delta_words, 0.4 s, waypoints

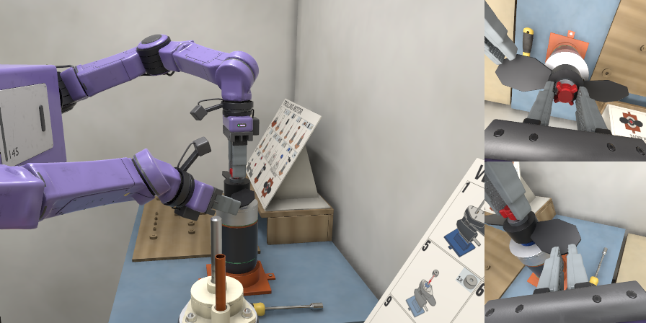R -24 301 779, 67 47 58, 66 0 -75, 12. L -10 258 889, 0 100 0, -21 0 98, 35. Base. Camera 535, 0 26 97, 100 0 0

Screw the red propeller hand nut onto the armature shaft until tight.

R left 1 up 1 L right 1 ccw 53 open 9 B500500500
